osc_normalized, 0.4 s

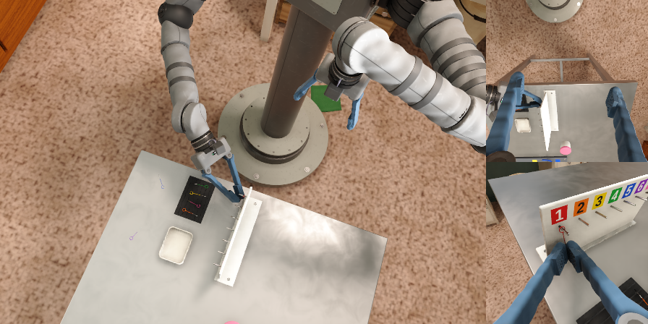R 581 150 55, 26 86 -45, 96 -18 20, 0. L 356 215 321, 0 0 -100, -10 99 0, 124. Camera 893 288 1243, -32 -15 -94, -59 80 8

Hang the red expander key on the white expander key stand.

[0.000, 0.000, 0.000, 0.000, 0.000, 0.000, 0.68, 0.000, 0.000, 0.000, 0.000, 0.000, 0.000, -1.00]
